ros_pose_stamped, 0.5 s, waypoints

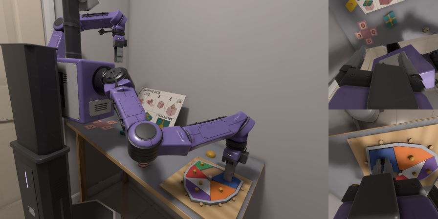R 180 -693 35, 0 0 -100, -98 20 0, 11. L 295 -22 441, 0 0 -100, -61 -79 0, 94. Base. Camera -387 -677 399, 87 43 -24, 46 -88 8
right_pose: {position: {x: 0.1797, y: -0.6932, z: 0.0353}, orientation: {x: 0.633, y: -0.774, z: -0.001, w: 0.001}}
right_gripper: {position: 0.0110}
left_pose: {position: {x: 0.2949, y: -0.0222, z: 0.4412}, orientation: {x: -0.946, y: 0.325, z: 0.000, w: 0.000}}
left_gripper: {position: 0.0940}
base: {forward: 0.0000, left: 0.0000, turn_left: 0.000}

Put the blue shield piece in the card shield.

right_pose: {position: {x: 0.1790, y: -0.6951, z: 0.0321}, orientation: {x: 0.630, y: -0.777, z: -0.001, w: 0.001}}
right_gripper: {position: 0.0000}
left_pose: {position: {x: 0.2950, y: -0.0221, z: 0.4414}, orientation: {x: -0.947, y: 0.321, z: 0.002, w: -0.002}}
base: {forward: -0.0002, left: 0.0000, turn_left: 0.000}
